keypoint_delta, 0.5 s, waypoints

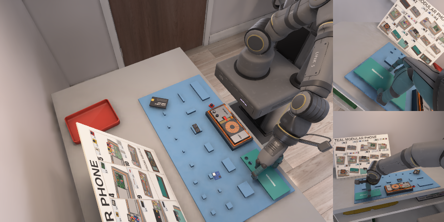R 250 649 248, 9 98 -16, -89 1 -45, 36, tips 13 6 97, 13 72 99, 6 38 52. Base. Camera 1490, -3 81 59, 100 4 0

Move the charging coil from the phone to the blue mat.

R501482501508500504490501495t500493506i500507505m500498510 B500500500
